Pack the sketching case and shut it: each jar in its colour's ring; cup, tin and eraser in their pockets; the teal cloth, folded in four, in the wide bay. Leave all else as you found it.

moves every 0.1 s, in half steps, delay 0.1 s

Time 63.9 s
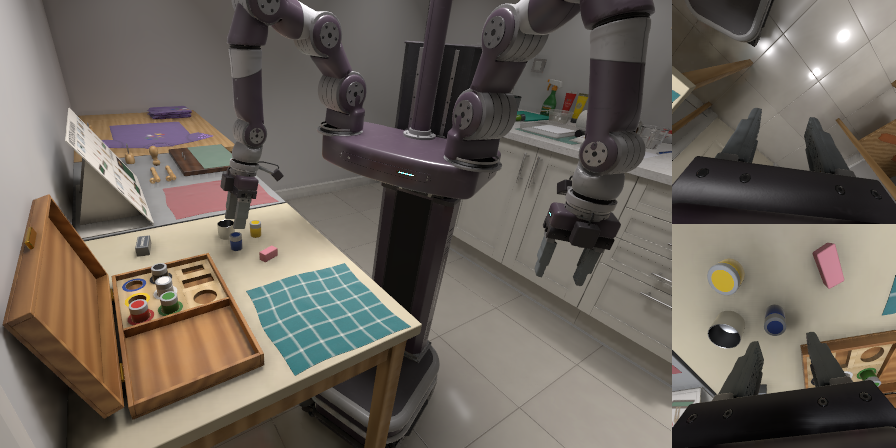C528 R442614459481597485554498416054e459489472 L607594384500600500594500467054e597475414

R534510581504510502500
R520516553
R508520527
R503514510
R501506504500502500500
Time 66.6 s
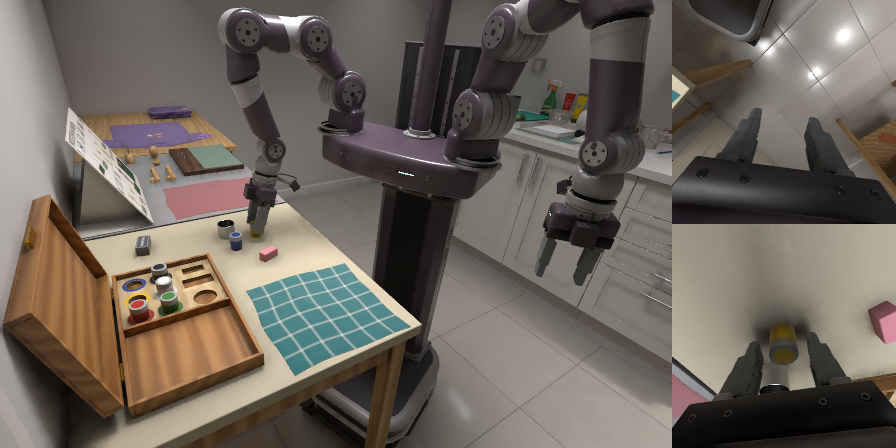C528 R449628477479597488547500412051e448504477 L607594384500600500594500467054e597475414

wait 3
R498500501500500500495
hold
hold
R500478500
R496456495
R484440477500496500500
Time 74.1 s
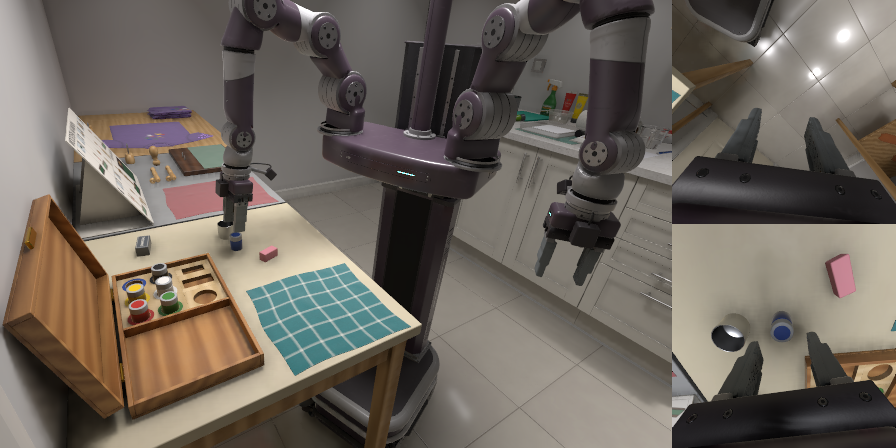C528 R440618458490599493560500420055e457492471 L607594384500600500594500467054e597475414

hold
hold
hold
hold
R501512502
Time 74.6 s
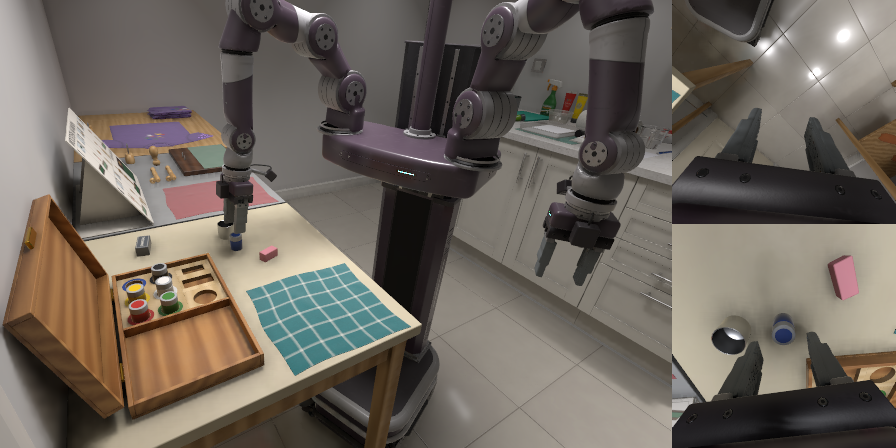C528 R440618458490599493560500420055e456493470 L607594384500600500594500467054e596475414

R501526502
R501532502
R500532500
R501528502499502498500
R500520503
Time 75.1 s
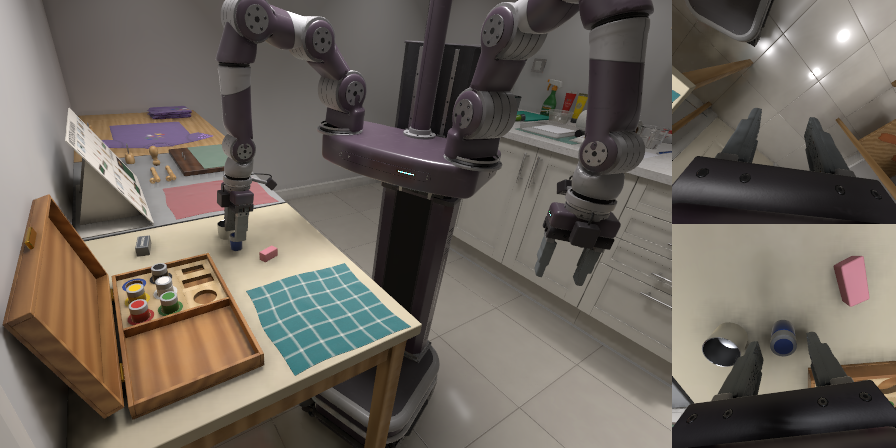C528 R440625458491599493560500420055e453499468 L607594384500600500594500467054e596475414

R500510503498500501500
hold
R501500502
R501500502500500500472
hold
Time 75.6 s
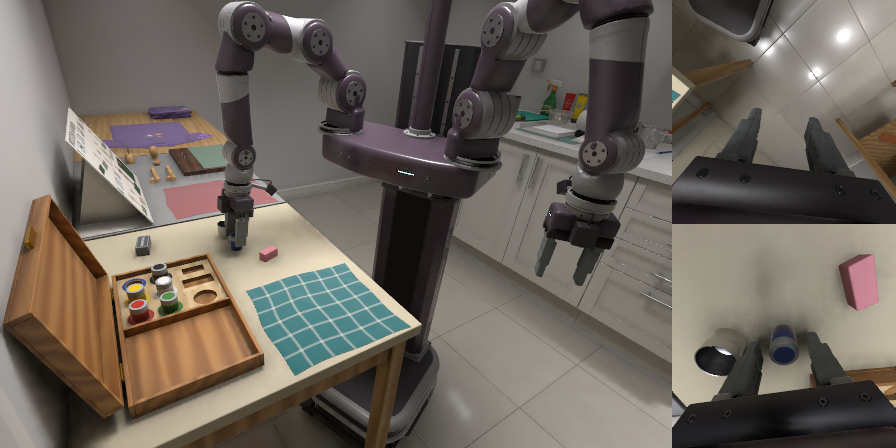C528 R440628458491599492560500420055e452502468 L607594384500600500594500467054e596475414

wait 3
R501498502500500500495
hold
hold
R498482501
R495464497
R479456481500502500500
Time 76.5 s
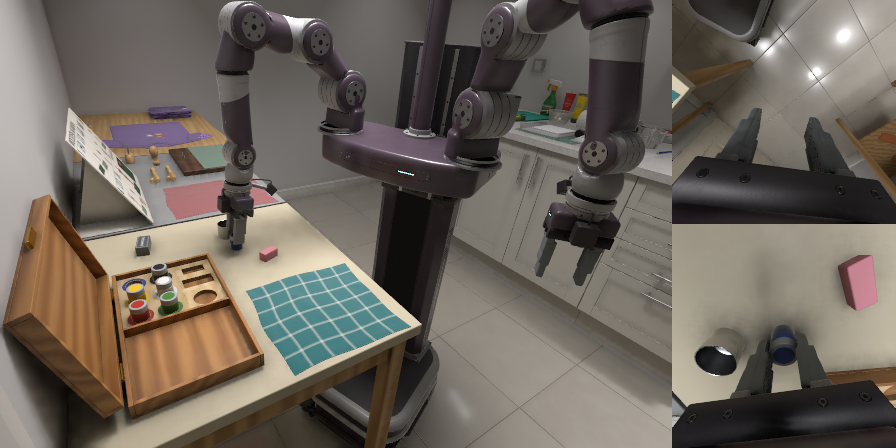C528 R440627458491599493560500420031e452501468 L607594384500600500594500467054e596475414

R463454463500504500500
R446458446500506500500
R435462434498508501500
R431468430498508501500
R430472428498508501500
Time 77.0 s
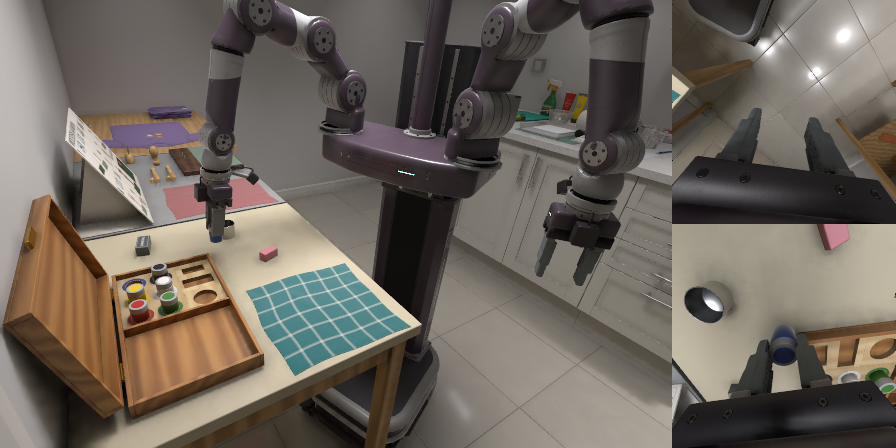C528 R429616446490599493556500417031e455494467 L607594384500600500594500467054e596475414

R430476428498508501500
R430480428500506503500
R431484427500506503500
R432490424498508501500
R435504424498508501500
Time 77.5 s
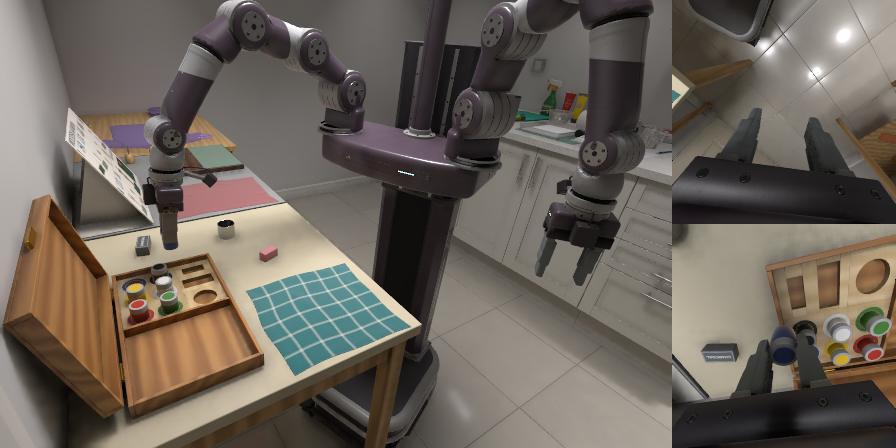C528 R410610426490599494550500414031e452503461 L607594384500600500594500467054e596475414

R442518431498506501500
R461536451498504501500
R480550472
R491548489497502502500
R499538498
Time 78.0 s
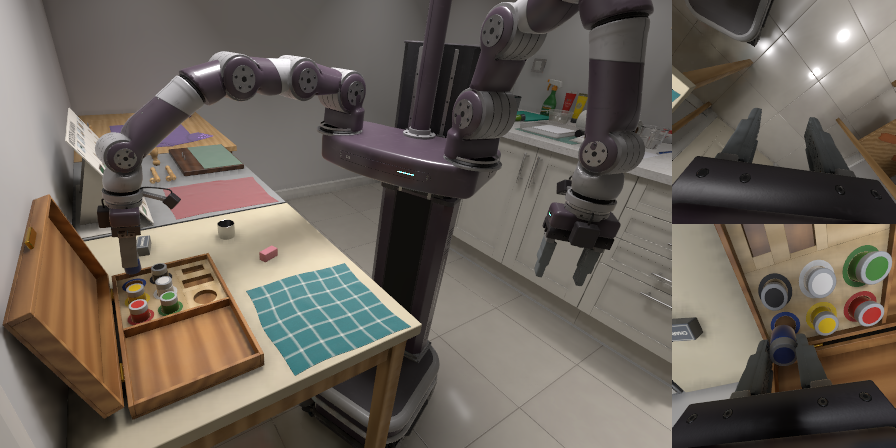C528 R397617410490599495546500411031e448527454 L607594384500600500594500467054e596475414

R501522502
hold
hold
hold
R501500504
R501504504
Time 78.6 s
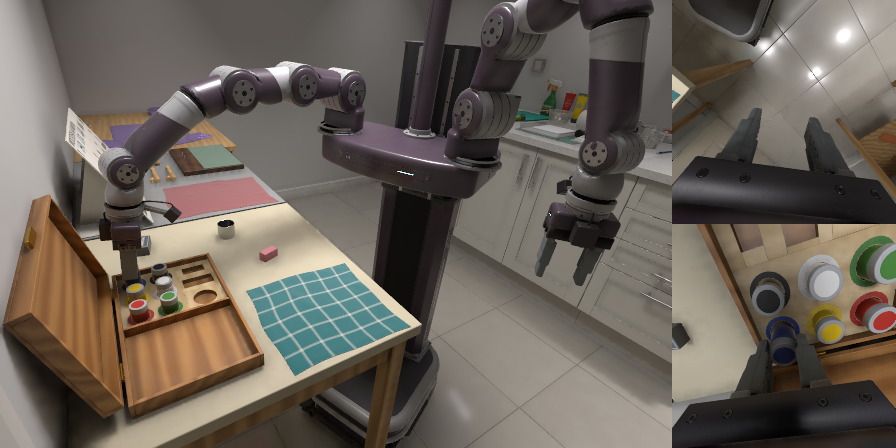C528 R397622409489599494545499411031e448532454 L607594384500600500594500467054e597475414

R501508502
R501510502
R501508502
R501508502
R501508502
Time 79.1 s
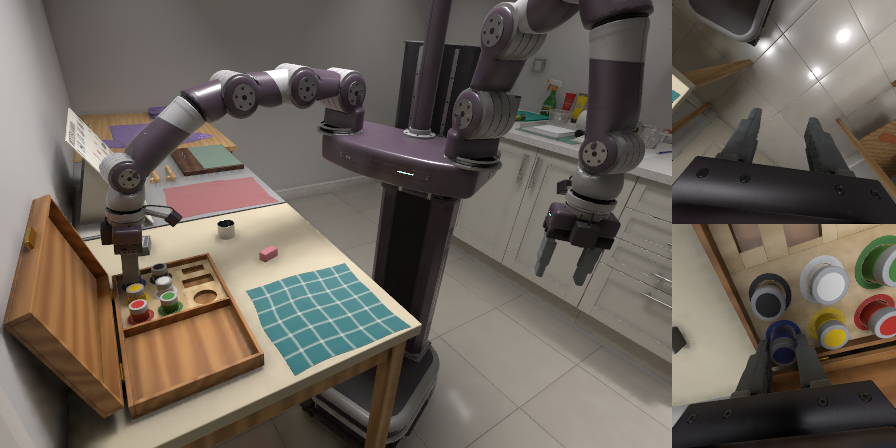C528 R397625409489599494545499411031e447534454 L607594384500600500594500467054e597475414

R500508503
R500506503500500500510
R501502502500500500507
hold
hold
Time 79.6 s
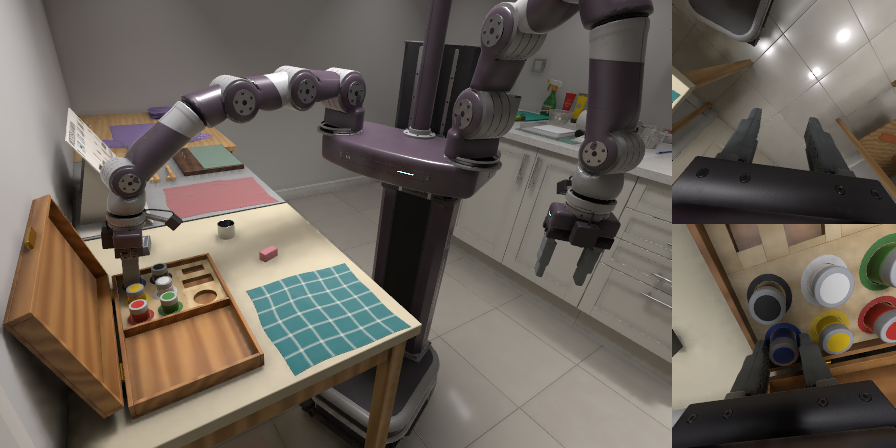C528 R397627409489599494545500411038e447536454 L607594384500600500594500467054e597475414

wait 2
R500480503
R501464504
R509460518
R517464535500500500506
R530470560
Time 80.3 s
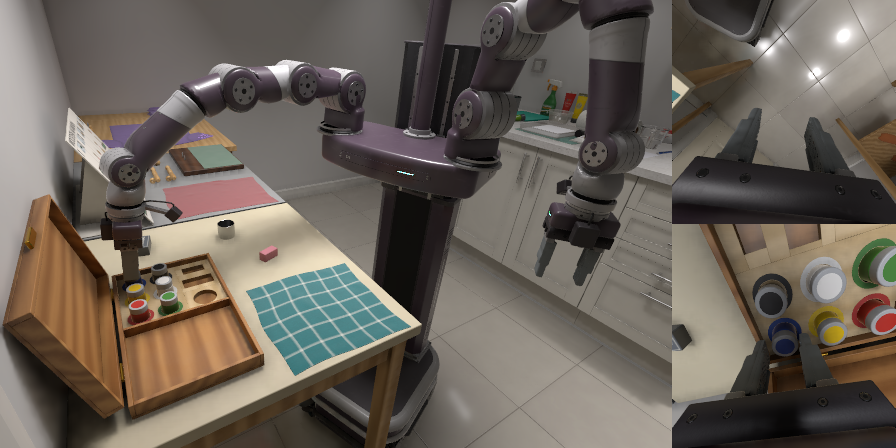C528 R397622411489599494545499411038e447528455 L607594384500600500594500467054e597475414

R542476582502502499508
R549482594
R550488595500502497507
R549492597500504497500
R550494598502504499507
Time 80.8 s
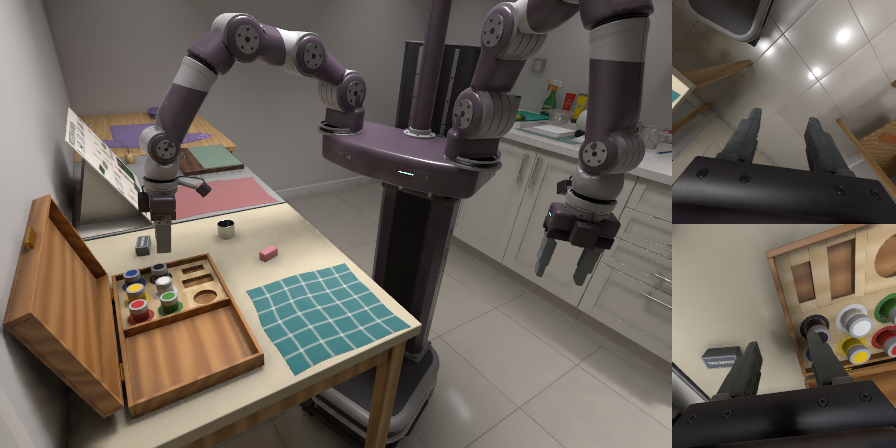C528 R408616432489599494544499410057e449505463 L607594384500600500594500467054e597475414

R550496598
R549498597502502499504
R549500597
R550500595502502499500
R544504588
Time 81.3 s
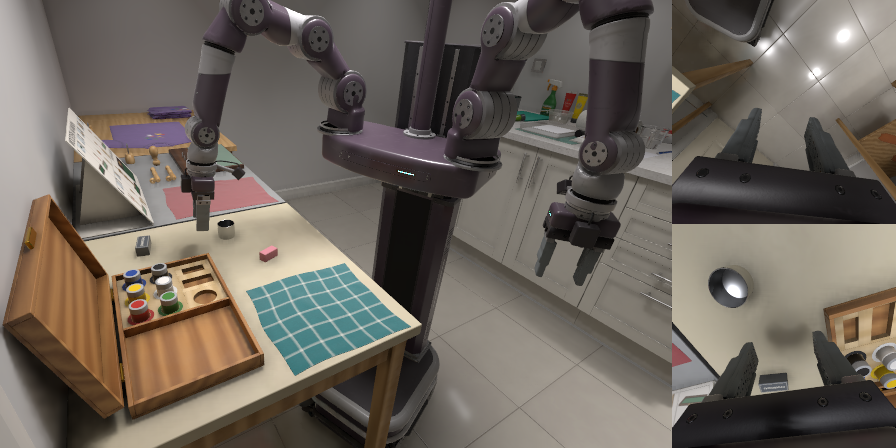C528 R421615458489599494542499409068e451494476 L607594384500600500594500467054e596475414

R537508575502502499500
R524516550502502499500e503510526 Le500498500
R510522525e508522517 Le502500499
R502512512
hold
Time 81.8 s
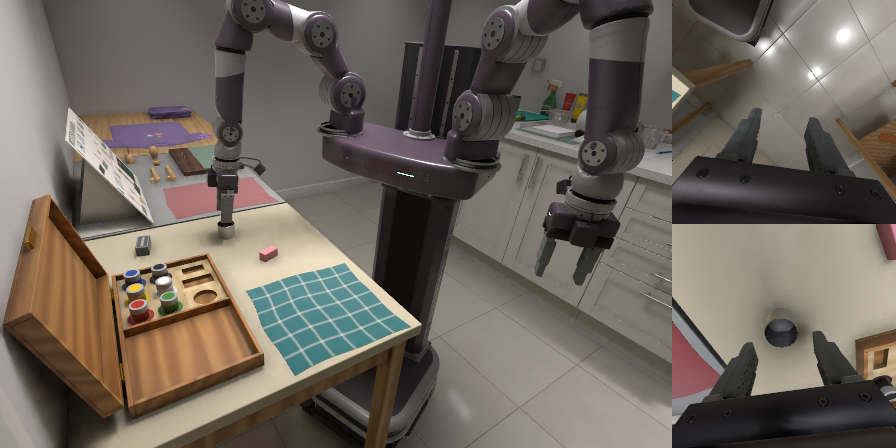C528 R430619474489599495540500409068e452494484 L607594385500600500594500467054e596475414

R500498503
hold
R501500502
R502510503
R502522503
R502528503
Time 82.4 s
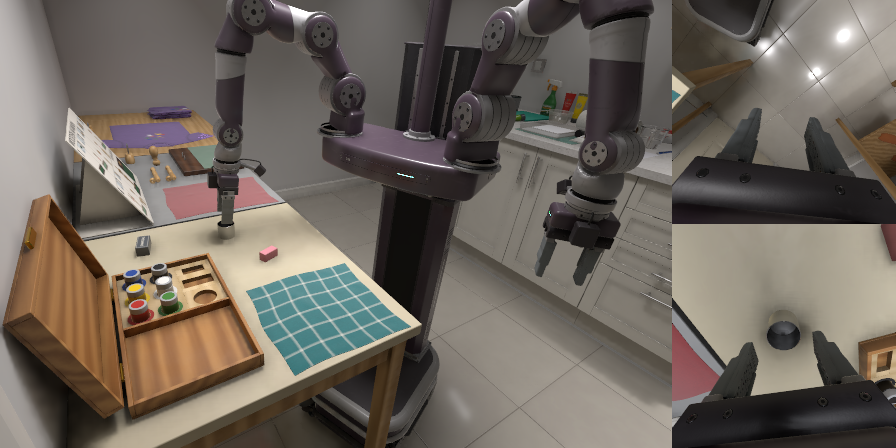C528 R430620474489599495540500409068e451495484 L607594384500600500594500467054e597475414

R501530502
R501528502
R501520502
R501510502
hold
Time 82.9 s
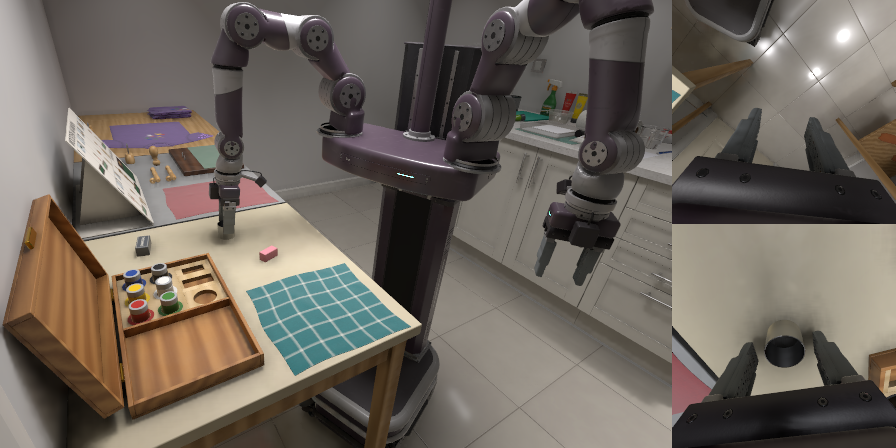C528 R430628475489599495540500409068e448502483 L607594384500600500594500467054e597475414

hold
R501498502500500500473
hold
hold
hold
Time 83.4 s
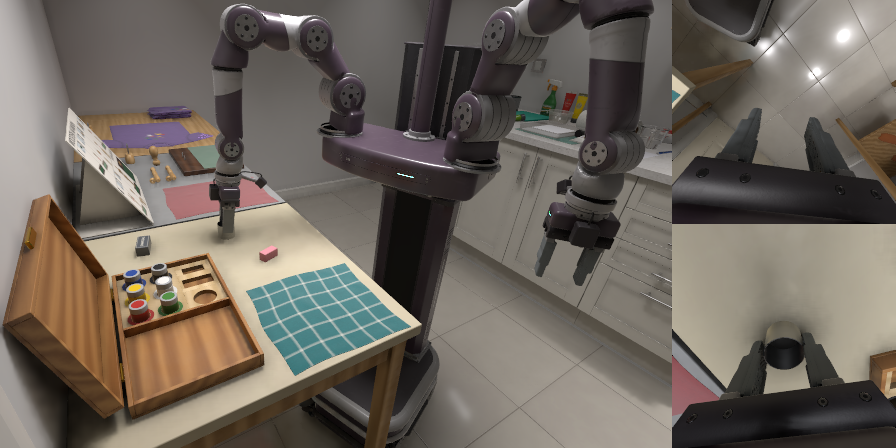C528 R430628474489599495540500409045e448502483 L607594384500600500594500467054e597475414

hold
R501500502500500500495
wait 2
R501484502
R502468496
R503462475500492500500
R507464451500484500500
R508468427500476500500e538482464 Le502500499
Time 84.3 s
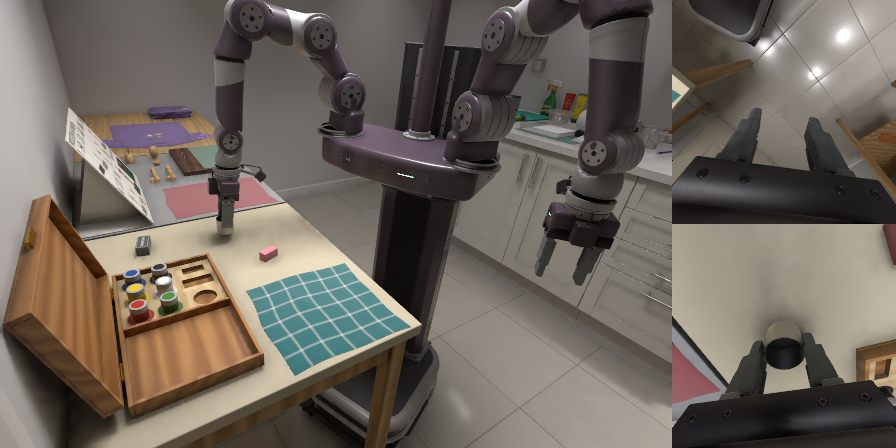C528 R430622471489599495544500410045e451498482 L607594385500600500594500467054e597475414

R509474409498468501500
R513478400498466501500
R513480400500466500500
R512484403499466498500
R511488404496466498500
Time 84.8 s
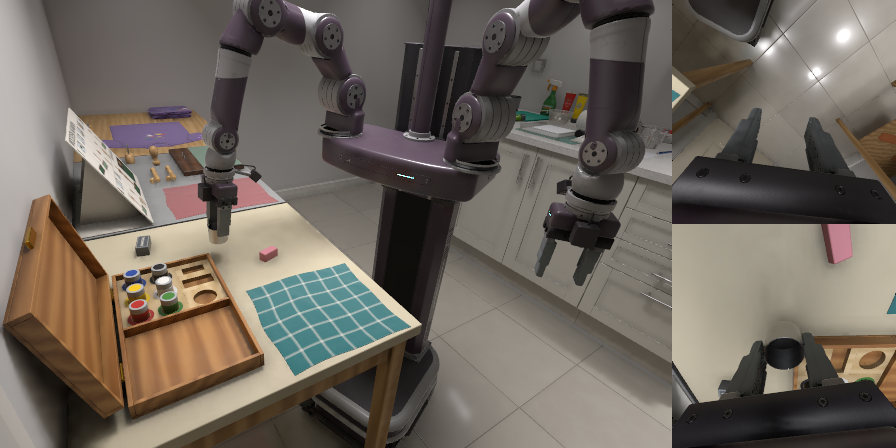C528 R433616446491599493568501427045e460495470 L607594384500600500594500467054e597475414

R510492403497464500500
R511496402497464500500
R511498402497466500500
R510498403500466500500
R509502409500468500500
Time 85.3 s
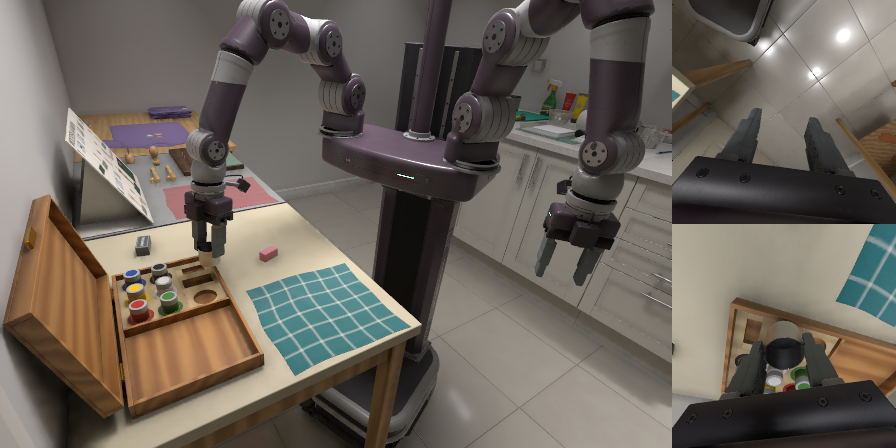C528 R436614419495599490588500453045e464500458 L607594384500600500594500467054e597475414

R508506420498472501500
R506516447497482500500
R503526472
R501532489
R500530497
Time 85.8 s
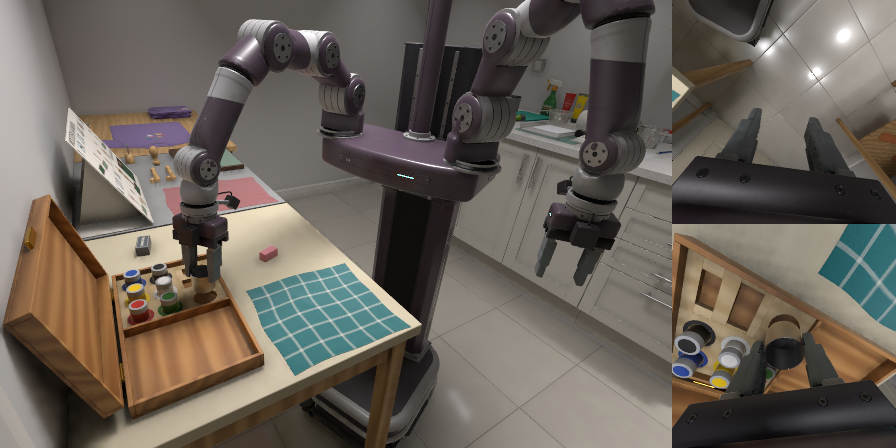C528 R438619403497599489595500469045e466510449 L607594384500600500594500467054e597475414

R498518501
hold
hold
hold
R501500502
R501504502
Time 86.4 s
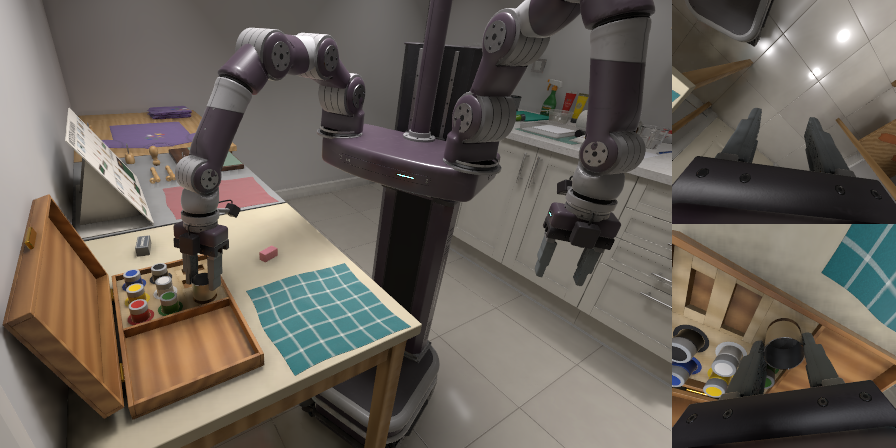C528 R438623403497599488595500469045e465513448 L607594384500600500594500467054e597475414

R500506500
R498508501
R500508503
R500508503
R500508503
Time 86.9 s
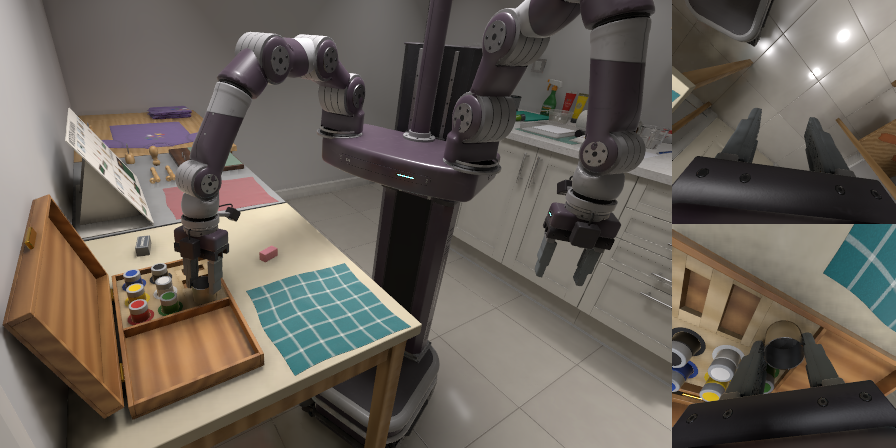C528 R438625403497599489595500469045e465515447 L607594384500600500594500467054e597475414

R500510503
R501508502500500500510
R501502502500500500507
R500498503
hold
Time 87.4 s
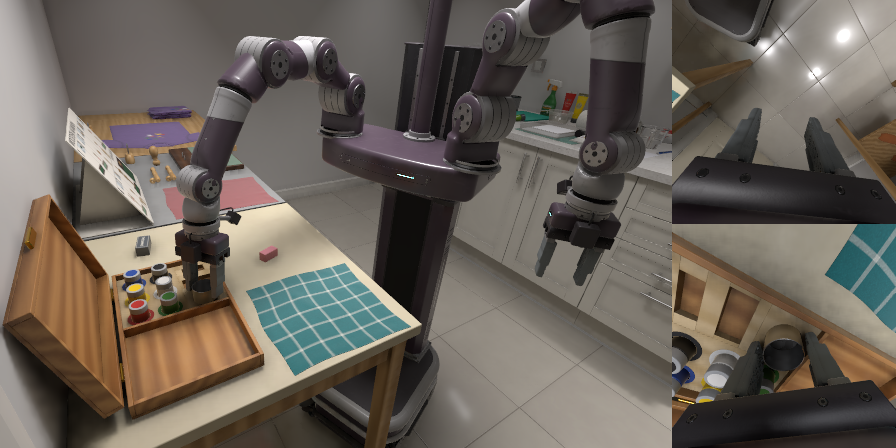C528 R438627403497599489595500469052e465517447 L607594384500600500594500467054e597475414

hold
hold
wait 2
R500500503500500500489
R500502503
R501500502498500501508
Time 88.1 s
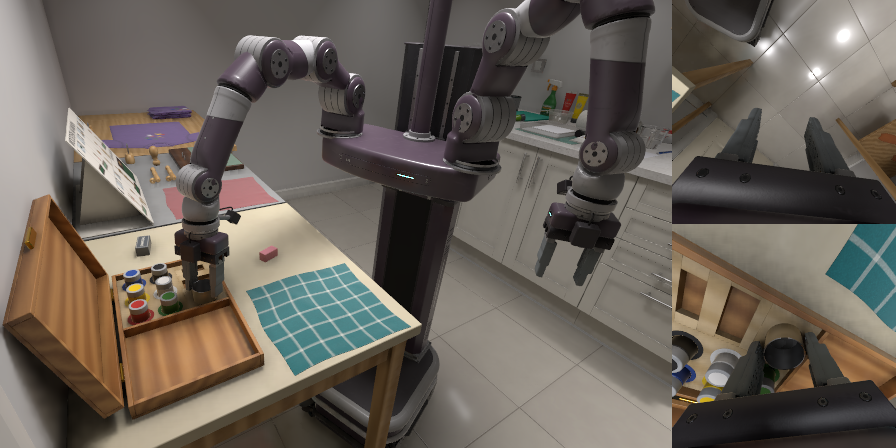C528 R438627403497599489595500469045e465517447 L607594384500600500594500467054e597475414

hold
R498500501
hold
hold
hold
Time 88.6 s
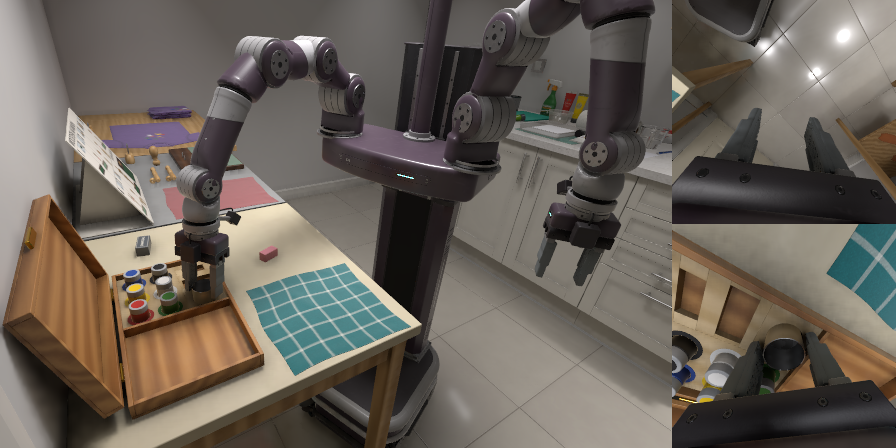C528 R438627403496599488595500469053e465517447 L607594384500600500594500467054e597475414

R501480502
R498464504
R488462514500498500500
R473468527503492500500
R449474545504484502500
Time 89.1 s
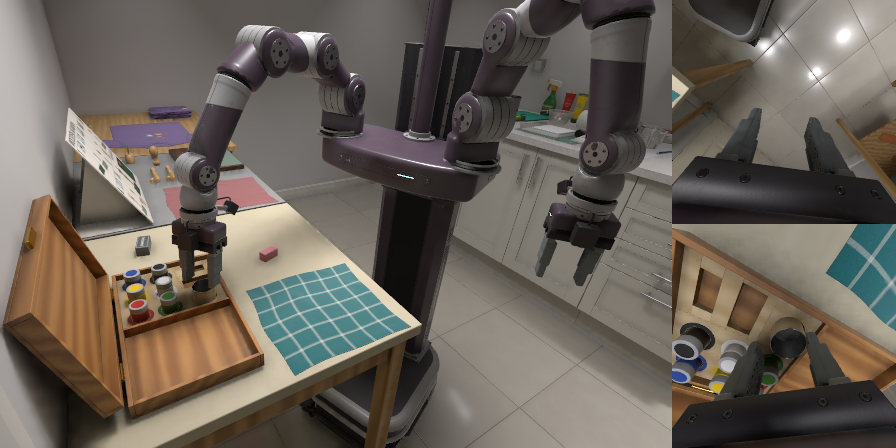C528 R436620404496599488595500470053e465512449 L608594384500600500594500467054e597475414

R432480562507476502500
R424486571507472502500
R420492573507472502500
R420494573508472501500
R420496573508470501500
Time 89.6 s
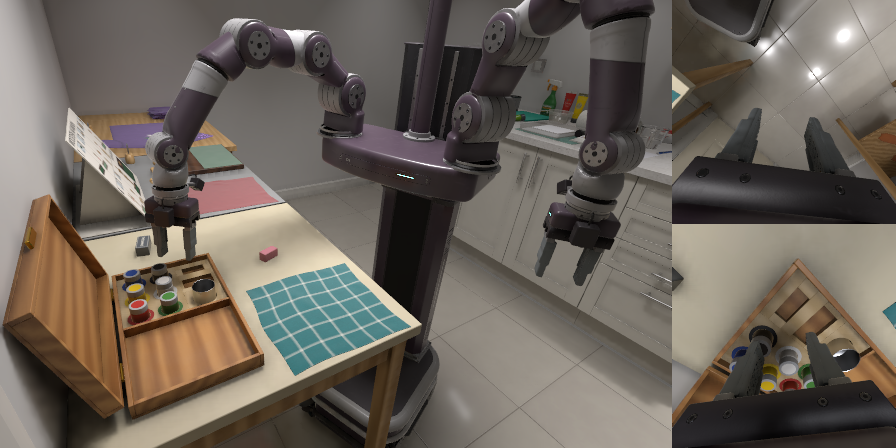C528 R416617421497600493600503494053e455509458 L607594384500600500594500467054e597475414

R420498573507470502500
R420502573506470501500
R421506571506470498500
R421508571506472498500
R428512567504474499500
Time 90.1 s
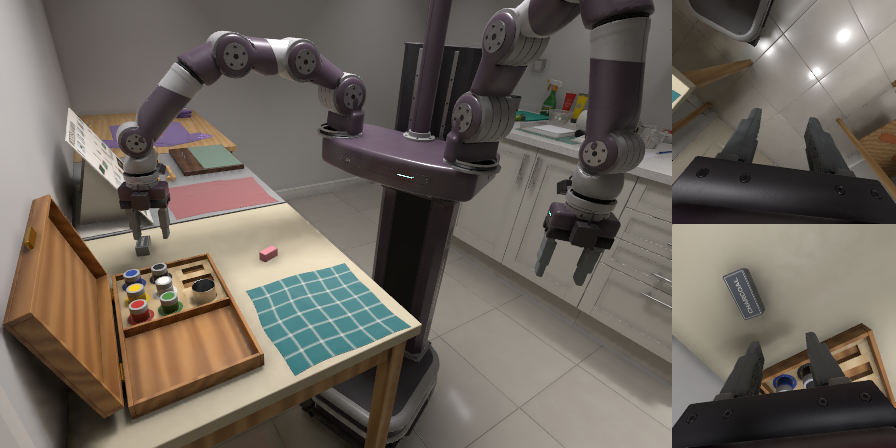C528 R394617440500600498597501523053e443516469 L607594384500600500594500467054e597475414

R439516559504478499500
R462520536503488500500
R482522517501496502500
R495516507
hold
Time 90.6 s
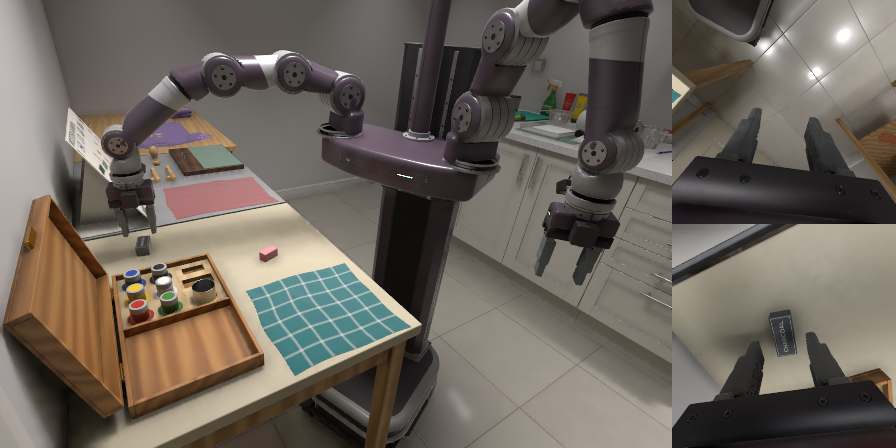C528 R383622451501600500594499535053e435527475 L607594385500600500594500467054e597475414

hold
hold
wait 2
R502498499
hold
hold
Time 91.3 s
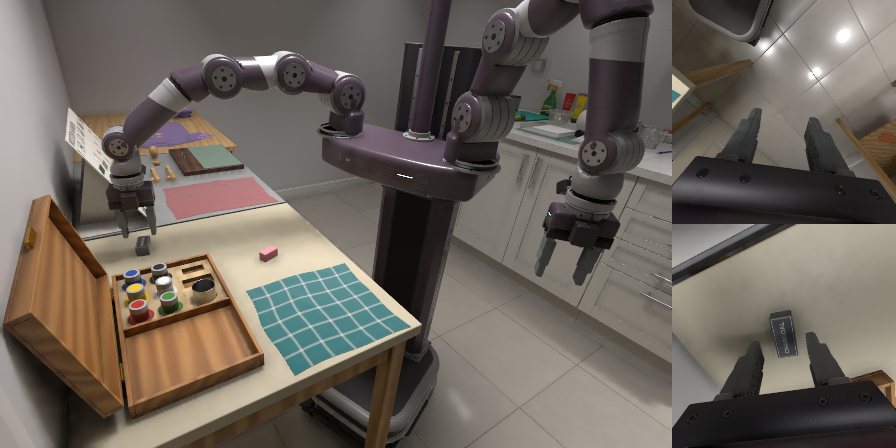C528 R383623450500600500594500535053e435528475 L607594384500600500594500467054e597475414

hold
R502508503
R502520503
R502528503
R502530503
R501526502
